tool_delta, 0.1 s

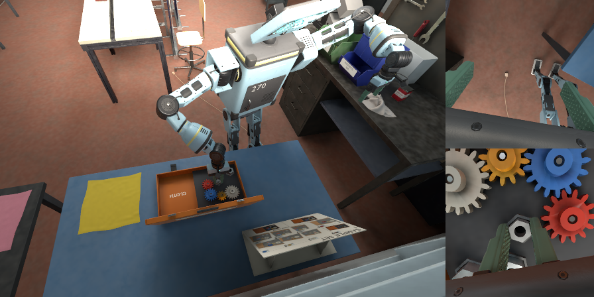R 28 997 491, 5 96 -26, -97 -1 -23, 26. L 808 663 840, 0 100 0, -88 0 -48, 110. Base. Camera 1041, 4 81 58, 100 -5 0

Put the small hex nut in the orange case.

R499499501501499500510 L500500500 B500500500
